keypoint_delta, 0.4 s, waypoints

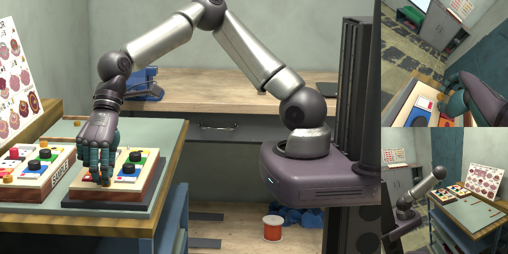R -176 469 1195, 0 100 0, -22 0 -98, 25, tips 15 28 124, 24 67 125, 7 67 125, -10 40 66, -21 39 59. Base. Camera 547, 0 29 96, 100 0 0

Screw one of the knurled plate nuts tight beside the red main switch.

R500506500493500488507500511t500506500i500493500m500492500r500500500l500499500 B500500500
